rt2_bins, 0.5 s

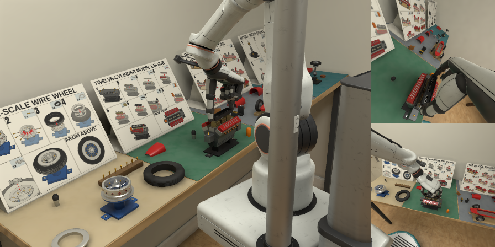R 502 -194 151, -1 0 -100, 23 -97 0, 76, tips 21 1 178, 21 132 179, 9 64 89, -14 60 80, -31 60 72. Base. Camera -468 675 641, 75 -54 -38, -60 -80 -5

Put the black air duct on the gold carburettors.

0 128 128 118 128 128 128 141 128 128 128 128 128 128 128 128 128 128 128 128 128 128 128 128 128 128
